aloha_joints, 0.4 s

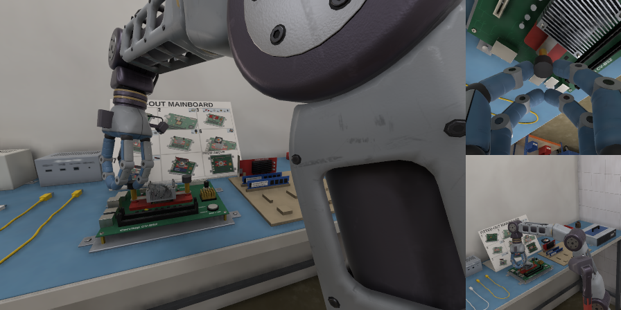R joints -25 13 75 12 95 166, 710 256 81, -14 16 -98, -77 -64 0, 18, tips 18 -17 146, 18 17 147, -18 8 145, -18 -6 146. Torso joints 39. Base. Head -19 12. Camera 305 160 214, 92 -32 -22, -32 -95 0
[-0.443, 0.220, 1.317, 0.203, 1.660, 2.903, 0.14, 0.018, -0.017, 0.146, 0.018, 0.017, 0.147, -0.018, 0.008, 0.145, -0.018, -0.006, 0.146, 0.039, 0.000, 0.000, 0.000, -0.329, 0.217]

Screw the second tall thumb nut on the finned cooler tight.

[-0.448, 0.231, 1.294, 0.189, 1.692, 2.767, 0.19, 0.018, -0.022, 0.145, 0.018, 0.022, 0.146, -0.018, 0.015, 0.145, -0.018, -0.014, 0.146, 0.039, 0.000, 0.000, 0.000, -0.329, 0.218]
